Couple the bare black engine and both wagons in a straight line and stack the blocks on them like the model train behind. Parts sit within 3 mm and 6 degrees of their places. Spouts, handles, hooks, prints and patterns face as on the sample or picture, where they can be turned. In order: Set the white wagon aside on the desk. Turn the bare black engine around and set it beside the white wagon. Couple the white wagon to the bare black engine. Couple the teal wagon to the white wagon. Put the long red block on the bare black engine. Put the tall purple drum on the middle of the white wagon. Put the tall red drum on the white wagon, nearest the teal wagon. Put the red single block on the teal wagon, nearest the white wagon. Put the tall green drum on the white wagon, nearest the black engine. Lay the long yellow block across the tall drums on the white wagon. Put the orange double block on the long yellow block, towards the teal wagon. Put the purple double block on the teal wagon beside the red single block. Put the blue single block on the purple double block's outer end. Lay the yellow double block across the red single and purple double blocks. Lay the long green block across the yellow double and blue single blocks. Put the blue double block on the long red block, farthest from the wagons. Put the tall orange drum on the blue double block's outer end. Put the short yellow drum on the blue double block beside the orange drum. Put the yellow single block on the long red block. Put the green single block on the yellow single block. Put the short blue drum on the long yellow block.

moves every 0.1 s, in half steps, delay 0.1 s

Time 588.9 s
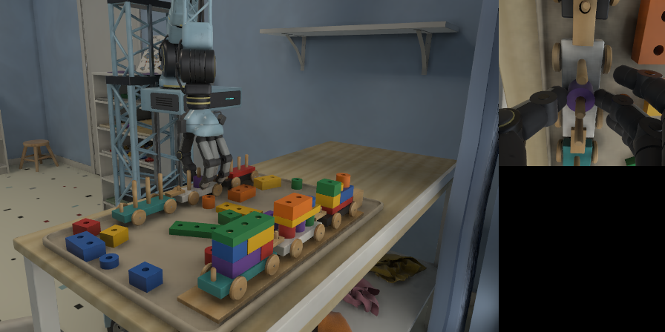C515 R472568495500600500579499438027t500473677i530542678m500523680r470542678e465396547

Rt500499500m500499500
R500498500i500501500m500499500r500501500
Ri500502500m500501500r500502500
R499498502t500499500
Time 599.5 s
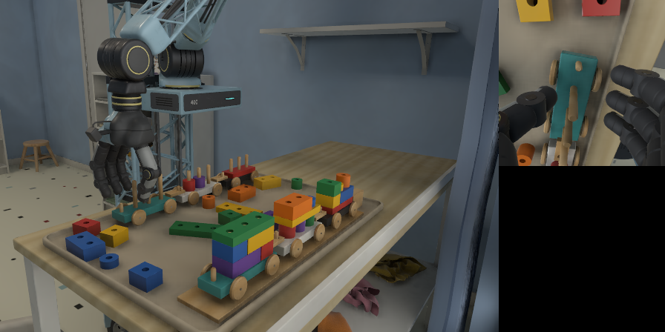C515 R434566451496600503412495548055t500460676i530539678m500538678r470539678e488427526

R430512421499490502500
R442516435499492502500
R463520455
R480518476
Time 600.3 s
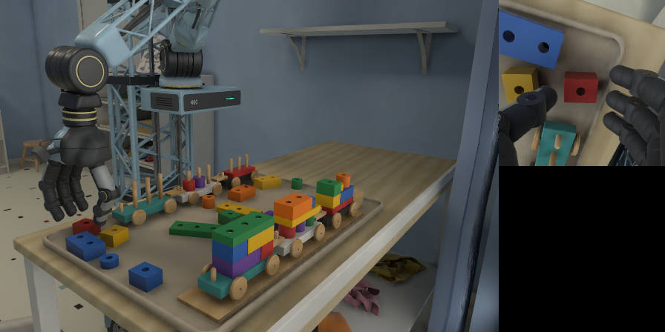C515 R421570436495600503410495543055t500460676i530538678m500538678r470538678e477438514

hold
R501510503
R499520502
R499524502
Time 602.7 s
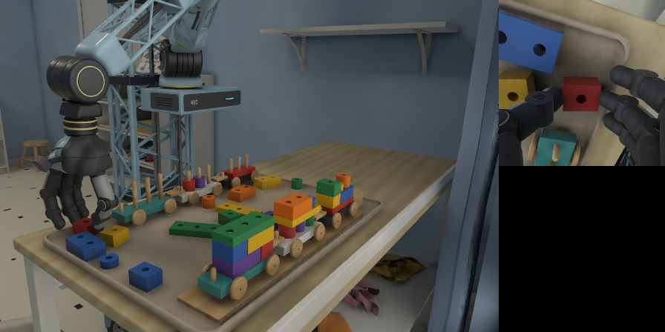C515 R421572436495600502410495543036t500469676i530538678m500528680r470538678e477439514

R510420511e517454531
R525402527500508500500e529440548
R541404545500512500500e540432562
R558422565500516500500e551430573
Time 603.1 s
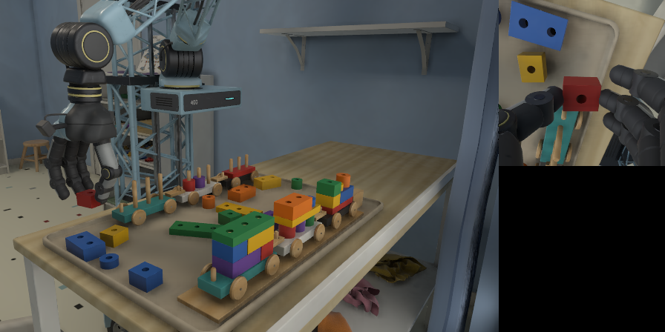C515 R426555441496600502412495547036t500469676i530538678m500528680r470538678e482427523

R573446581501516498500e558436576
R583472589503516499500e560446577
R583486589502516501500e558456576
R576498584502514501500
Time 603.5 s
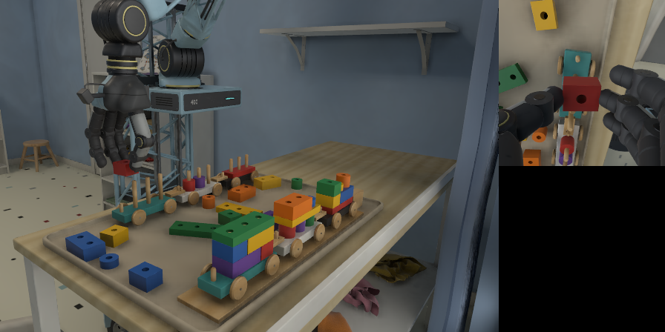C515 R441547459496600502418496557036t500469676i530538678m500528680r470538678e494415540

R567504571502512501500
R546512549503508499500
R525516527
R509510510
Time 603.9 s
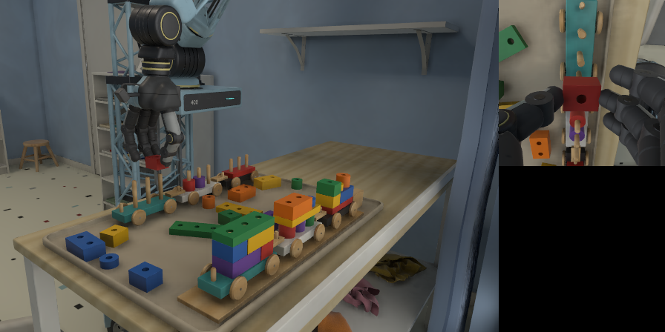C515 R452549470497600503422496562036t500469676i530538678m500528680r470538678e500411548

hold
hold
hold
R500506500
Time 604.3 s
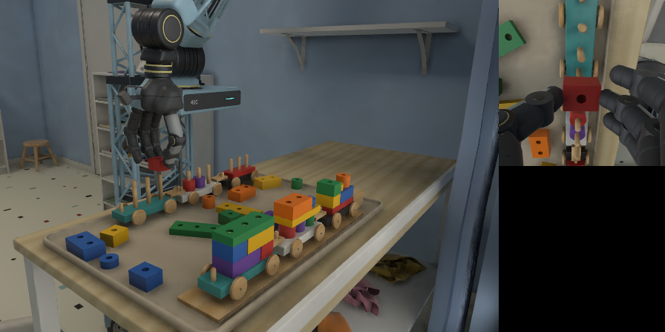C515 R452549470497600503422496562036t500469676i530538678m500528680r470538678e500411548

R500510500502498501500
R500514500
R500516500
R500524500
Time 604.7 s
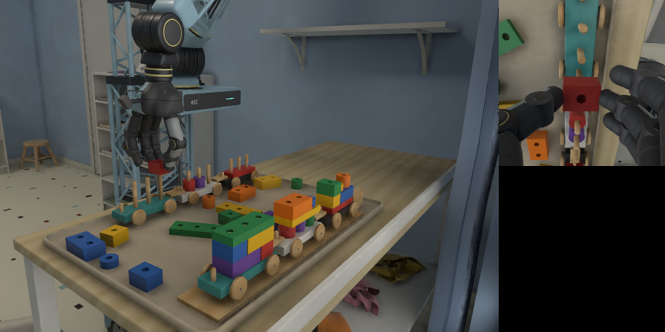C515 R452552470496600504421495561036t500469676i530538678m500528680r470538678e501413547

R498532499
R498538499
R500540500
R500544500
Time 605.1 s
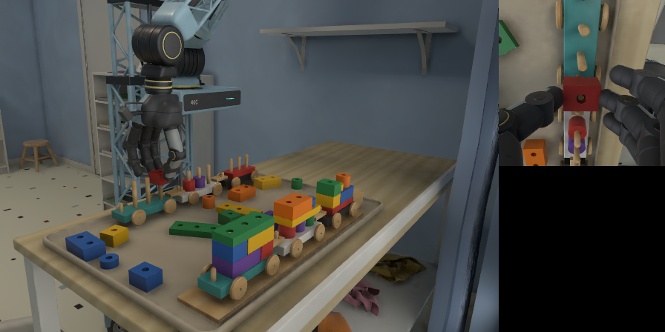C515 R452561470496600504421495561036t500469676i530538678m500528680r470538678e501417543

R498542499
R500536500
R500526500
R500514500
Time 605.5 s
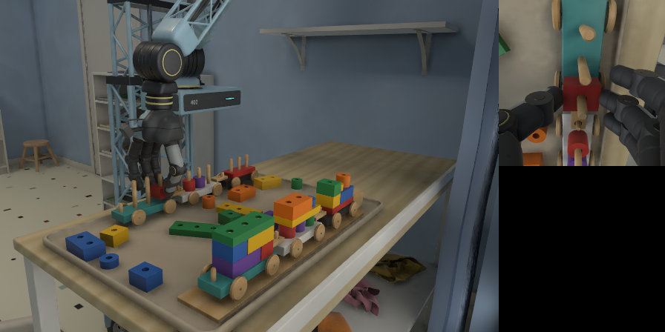C515 R452567470496600504421495561036t500469676i530538678m500528680r470538678e501421539

R500504500
hold
hold
hold
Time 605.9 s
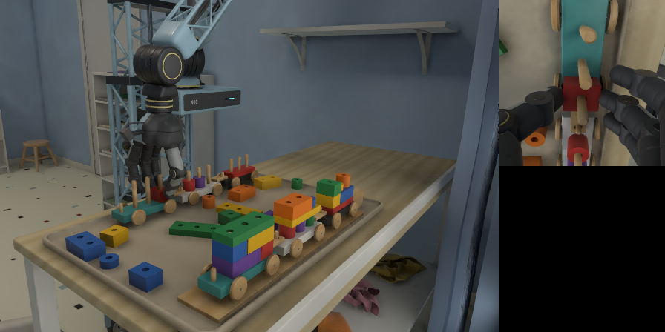C515 R452568470496600504421495561036t500469676i530538678m500528680r470538678e501421539

hold
Rt500501500m500497499
R500498500t500501500m500499500
Rt500499500m500499500
Ri500501500m500499500r500501500
Rt500499500i500502500m500500499r500502500
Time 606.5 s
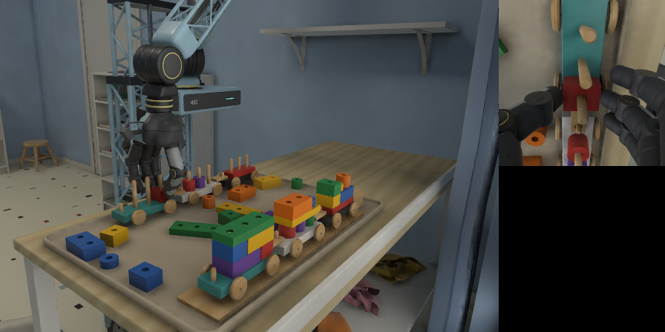C515 R452568470496600504421495561039t500467677i530538678m500530680r470538678e501421539

R500498500
R500488500t500497500i500504500m500503500r500504500
R502472501t500492499i500505500m500506499r500505500
R506442505500498500500i500504500m500508499r500504500
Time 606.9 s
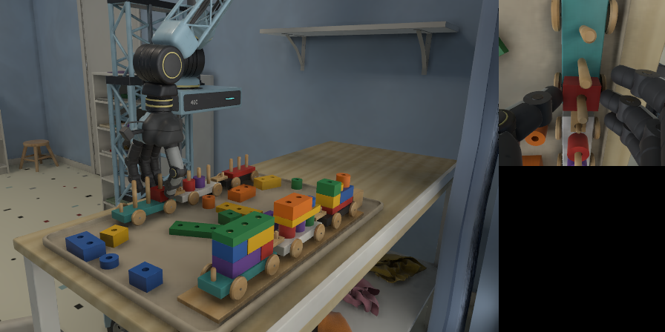C515 R452566470496600504421495561043t500465677i530541678m500531680r470541678e501419540

R517420510499490502500t500496499i500501500r500501500
R539418522500468500500i500499500m500503499r500499500e507442569
R560434533500446500500i500498500r500498500
R578464541500428500500i500497500r500497500
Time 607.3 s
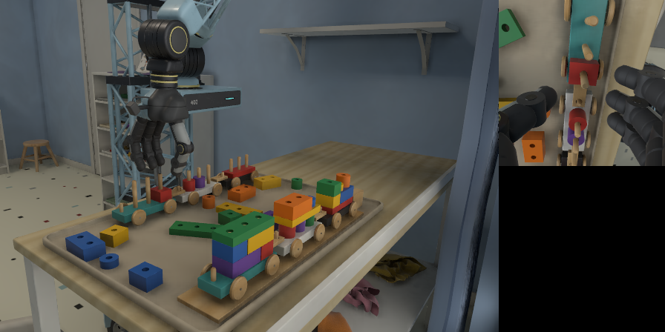C515 R459550474496600502410495543055t500460676i530543678m500538678r470543678e501408553

R590492549501418498500i500497500r500497500
R595516553501412498500i500497500r500497500
R593526552501412498500i500497500r500497500
R593528552501412498500
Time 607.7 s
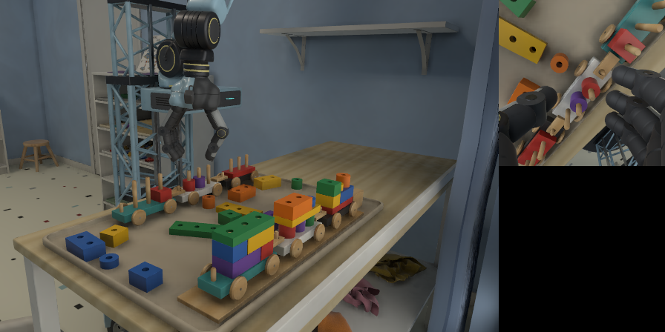C515 R475550483496600500400496491054t500460676i530540678m500538678r470540678e499399564

R594528550501412498500i500498500r500498500
R592528550501412498500
R591528551501412498500
R591528551503414499500
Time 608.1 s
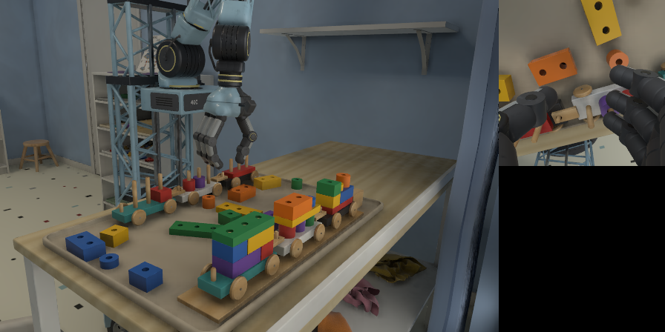C515 R497557495497600497431496427054t500460676i530538678m500538678r470538678e498396568

R592528550503414499500
R594530550503412497500
R592530550503412497500
R592528550503414499500
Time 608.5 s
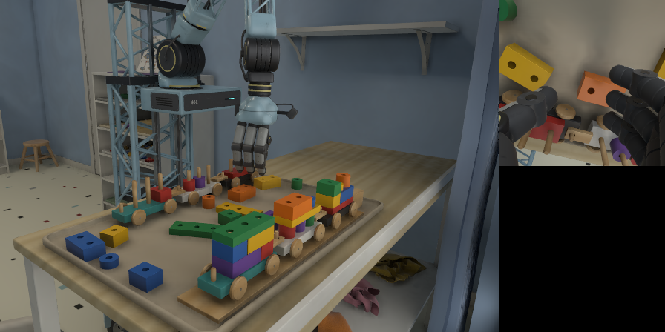C515 R516563506499600498488498401054t500460676i530538678m500538678r470538678e499397568

R594528550501416498500
R589528551501428498500
R579524544501444498500
R560518533503468499500
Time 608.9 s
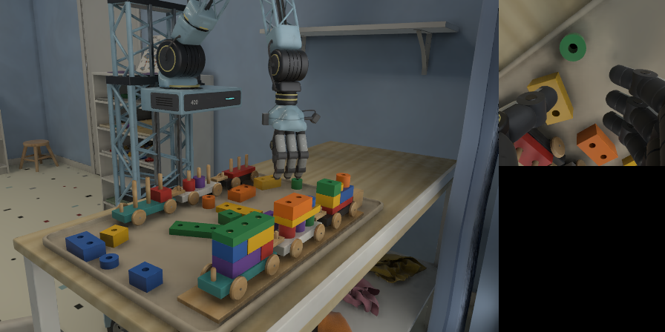C515 R534569516500600498540499408054t500460676i530538678m500538678r470538678e504400568

R538510519501488498500
R516506509
hold
hold
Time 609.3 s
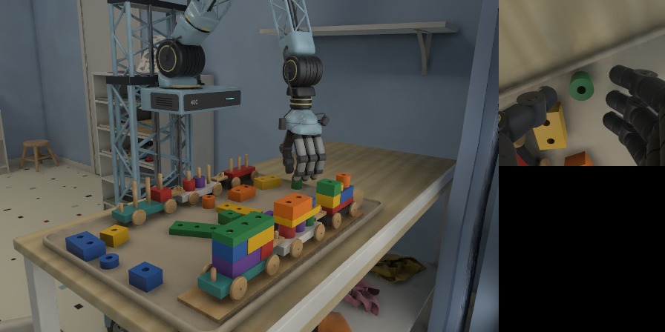C515 R540570519501600499545499411054t500460676i530538678m500538678r470538678e506401568

hold
hold
hold
R500510500t500503500i500497500m500496500r500497500
R500520500502500501500t500505500i500495500m500495500r500495500
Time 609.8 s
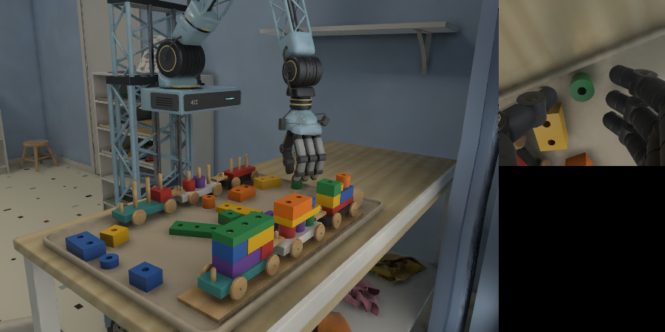C515 R539570519501600499544498410054t500460676i530538678m500538678r470538678e506402568

R501526498m500495500
R501522498t500508498i500496499m500496499r500496499
R500514500t500501500i500499500m500499500r500499500
Rt500504500i500498500m500497500r500498500
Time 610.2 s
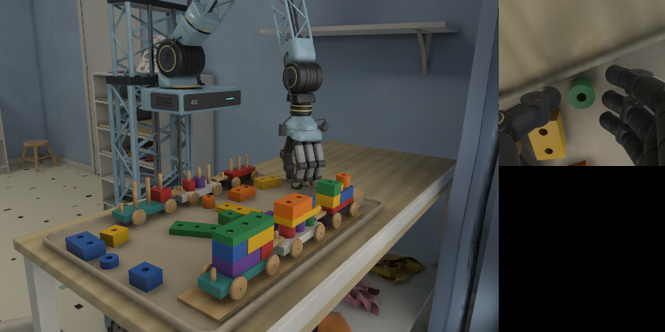C515 R540575519500600500544500410043t500466675i530533678m500532678r470533678e508405565

Rt500499501i500500501m500500501r500500501
hold
Ri500504500m500489500r500504500
Rt500510501i500504500r500504500
Rt500511501
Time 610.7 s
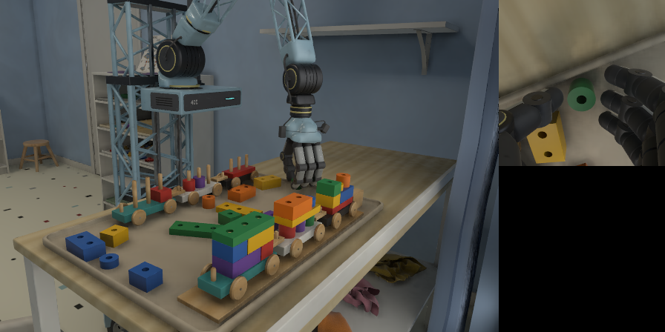C515 R540575519500600500544499410037t500467676i530534678m500527679r470534678e508405565

Rt500510500
Rm500496499
Rm500492498
Rm500489497
Rm500486496
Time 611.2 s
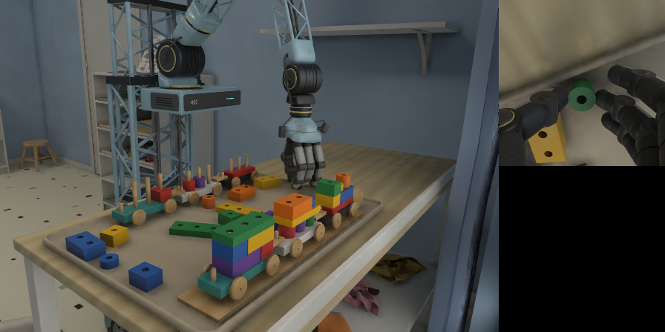C515 R540575519500600500544499410027t500473677i530536678m500524679r470536678e508405565

Rm500484495
Rm500483494
hold
hold
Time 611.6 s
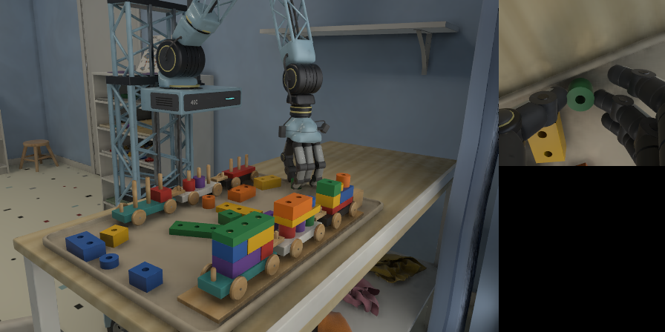C515 R540575519500600500544499410026t500472677i530536678m500521678r470536678e508405565

R497486501
R492468499500498500500
R467448492500486500500
R435438484500474500500
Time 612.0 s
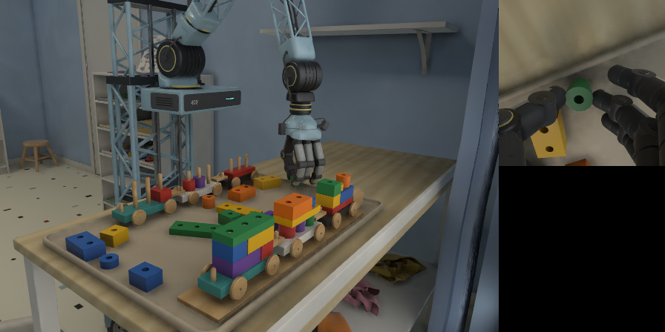C515 R538571519500600499546499411026t500471678i530536678m500520678r470536678e504401567

R406442476500460500500
R392454472500448500500
R390464471502444501500
R390468471502446501500e416472487
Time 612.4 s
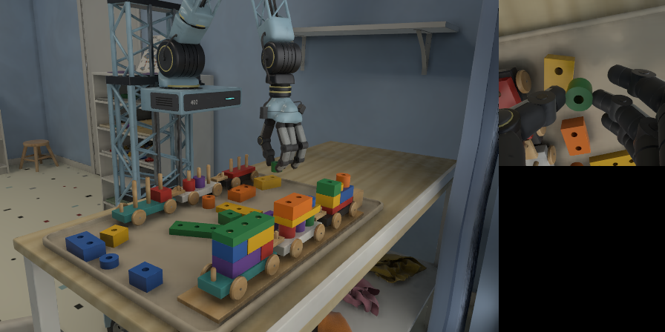C515 R519560513501600499571499430026t500471678i530536678m500520678r470536678e485391565

R393470474502448501500
R398472474499448502500
R396474473499450502500
R396478473500452500500
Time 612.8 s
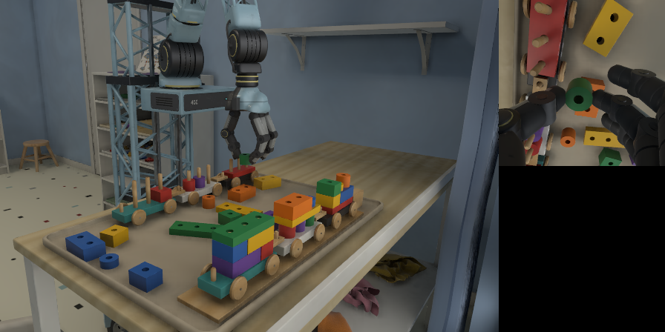C515 R497554508501600499592499461026t500471678i530536678m500520678r470536678e468386563

R398482474502458501500
R421494480501472503500
R453506488499488502500
R483510494
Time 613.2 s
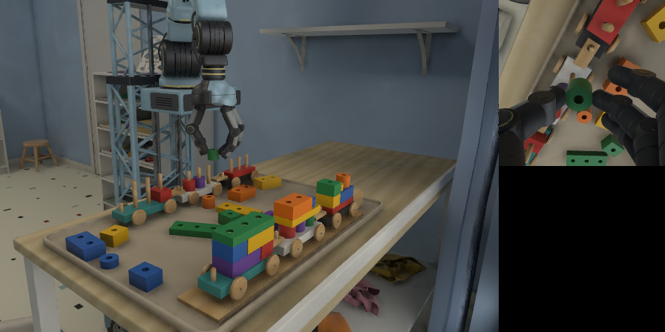C515 R479551503501600500599499486026t500471678i530536678m500520678r470536678e457385562

R495504498
hold
hold
R502502501501500503500
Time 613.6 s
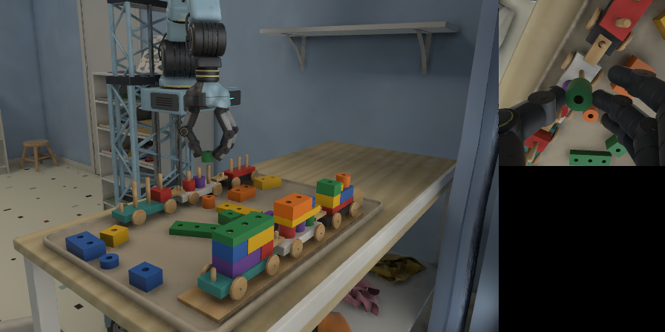C515 R477552502500600500599499486026t500471678i530536678m500520678r470536678e457385561

R504504500
R504506500500500504500
R503506499500500504500
hold
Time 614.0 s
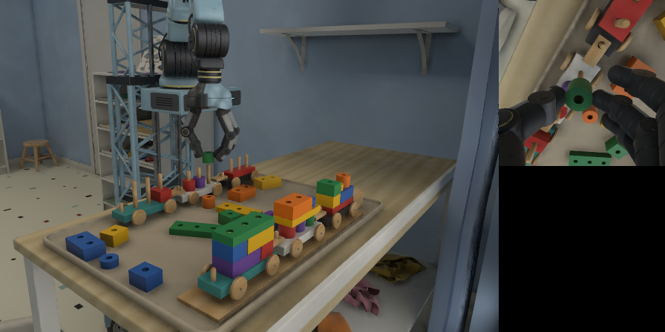C515 R478553502498600500599502486026t500471678i530536678m500520678r470536678e460386560

R502502501
R500506500
R500516500
R500528500
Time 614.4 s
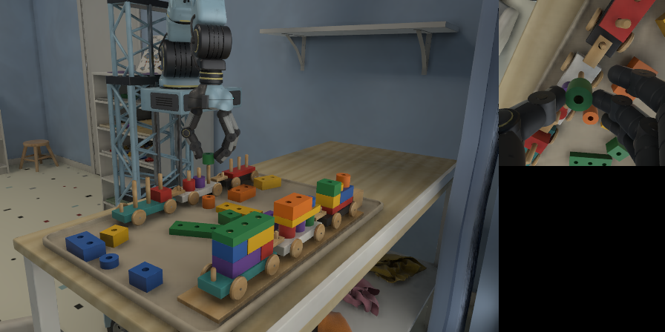C515 R478554502497600500599503486026t500471678i530536678m500520678r470536678e460387559

R499538502
R499544502
R500544500
R500540500
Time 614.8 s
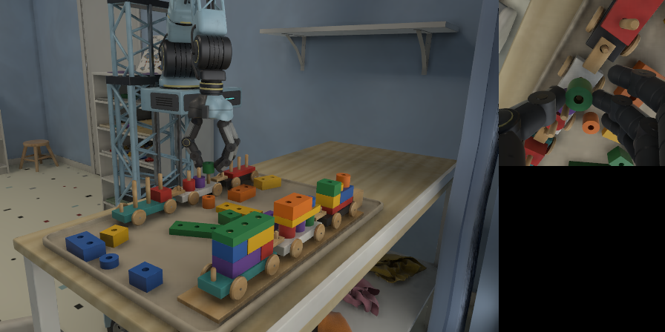C515 R478564502497600500599503486026t500471678i530536678m500520678r470536678e463392552

R500532500
R500518500
hold
hold
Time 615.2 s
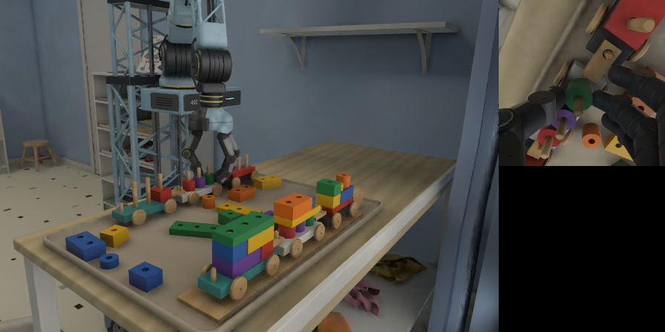C515 R478568502497600500599503486026t500471678i530536678m500520678r470536678e464394549

Rt500505499m500501500
R500498500t500502500m500501500
Rt500499500
Ri500501500r500501500
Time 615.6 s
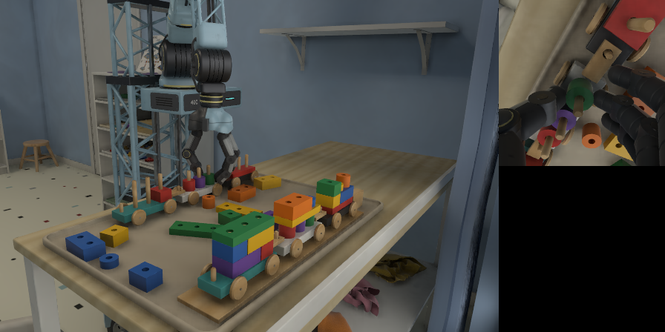C515 R478568502497600500599503486029t500471678i530536678m500523679r470536678e464394549

Rt500498500i500502500m500499500r500502500
Rt500498500
Rt500496500i500504500m500502500r500504500
Rt500493499i500507500m500508499r500507500
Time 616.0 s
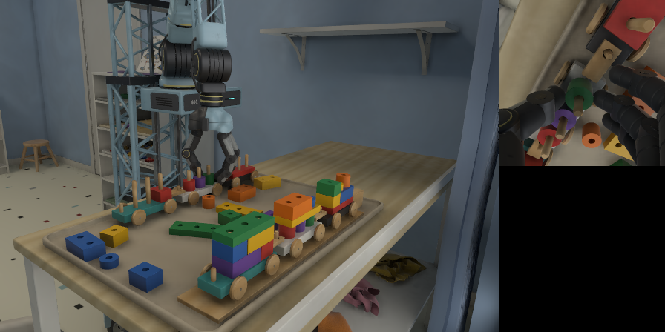C515 R478568502497600500599503486032t500468678i530538678m500523679r470538678e464394549

Rt500490499i500508500m500514500r500508500
Rt500493499m500513500
Rt500496499i500502500r500502500
Rt500499499i500499500r500499500
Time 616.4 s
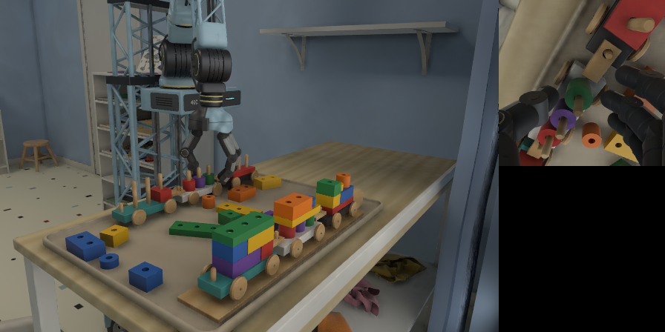C515 R478568502497600500599503486053t500460677i530545678m500536678r470545678e464394549

Ri500498500r500498500
Ri500497500r500497500
Ri500497500r500497500
Ri500497500r500497500
R500498500i500497500r500497500
R500486500i500497500r500497500
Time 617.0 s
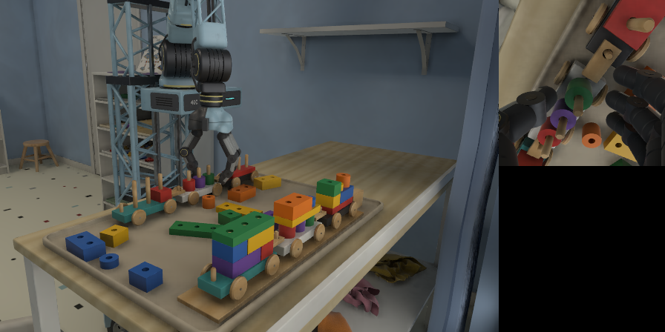C515 R478568502497600500599503486054t500460676i530541678m500537678r470541678e464394549

R500470500i500496500r500496500
R502442501
R504426495500496500500
R512438477500482500500
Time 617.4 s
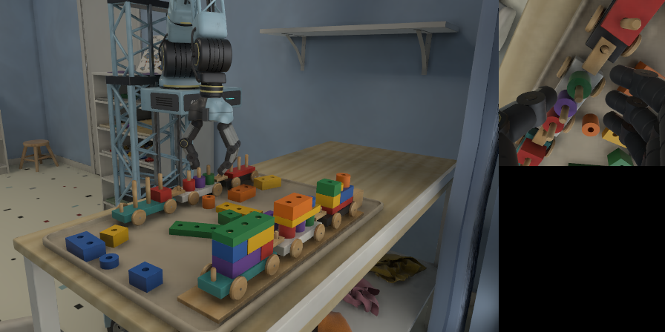C515 R479555502498600500599502488054t500460676i530538678m500537678r470538678e461388557

R521472457501464498500
R531512435502440496500
R539538423502420496500
R541548418502412496500
